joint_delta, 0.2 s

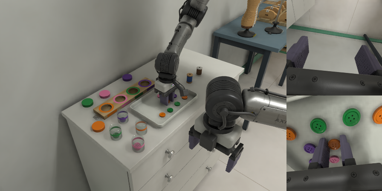R joints -25 33 -11 112 25 -80 113, 235 -337 19, 0 0 -100, 100 -3 0, 24. L joints 36 8 -60 88 34 -100 60, 448 -15 141, 0 0 -100, 0 100 0, 94. Torso joints 521. Base. Camera 823 136 618, -55 -57 -61, -69 72 -5

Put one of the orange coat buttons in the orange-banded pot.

R516501501512506474504498 B500500500
